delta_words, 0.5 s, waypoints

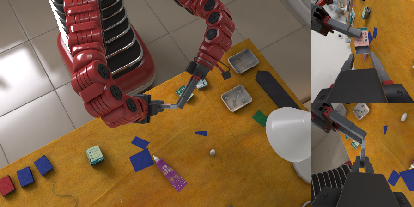R 30 983 400, 46 80 39, -3 46 -89, 12. L 95 989 411, -50 38 -78, -3 89 45, 44. Camera 1114, 1 92 38, 100 -2 0

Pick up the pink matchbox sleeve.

R right 0 close 3 L right 11 down 2 near 2 tipaway 0
